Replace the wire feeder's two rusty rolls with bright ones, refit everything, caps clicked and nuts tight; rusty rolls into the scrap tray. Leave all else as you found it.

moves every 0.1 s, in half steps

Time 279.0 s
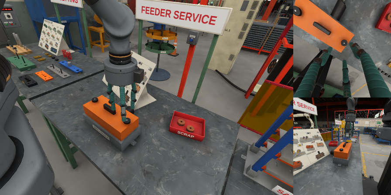C537 R483590349501600500577499564070e443477329

R475434469
R482452476
R490476487
R496492495
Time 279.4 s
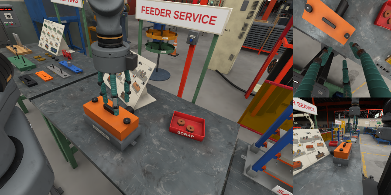C537 R479579344500600500577499564070e434472324

R500500500
hold
R500500500500500500500
hold
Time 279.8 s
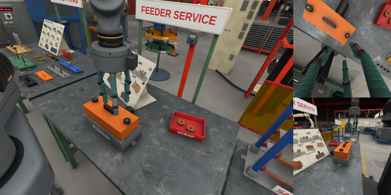C537 R479579344500600500577500564070e434472324

hold
hold
hold
hold
